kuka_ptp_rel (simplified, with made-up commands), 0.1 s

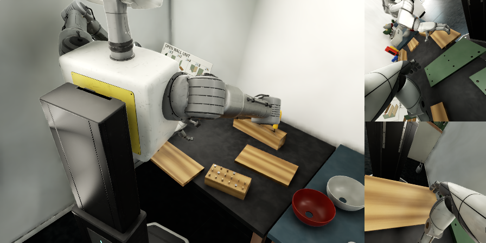R joints 55 29 -90 111 76 -55 -44, 370 28 802, 5 -9 -100, -68 72 -10, 104, tips 6 -37 116, 25 138 116, 7 139 117, -11 139 112. L joints 80 65 -126 84 -14 35 53, 596 318 909, 16 7 -98, 15 98 9, 104, tips 6 37 116, 25 -138 116, 6 -139 116, -11 -139 112. Torso joints 825. Base. Camera -492 -500 1736, 69 39 -61, 50 -87 0

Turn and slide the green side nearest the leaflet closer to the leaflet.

R: PTP_REL {A1 -0.50, A2 -1.03, A3 0.76, A4 -1.07, A5 -2.44, A6 0.43, A7 4.07}
L: PTP_REL {A1 0.06, A2 0.07, A3 -0.05, A4 0.13, A5 -0.10, A6 -0.16, A7 -0.04}
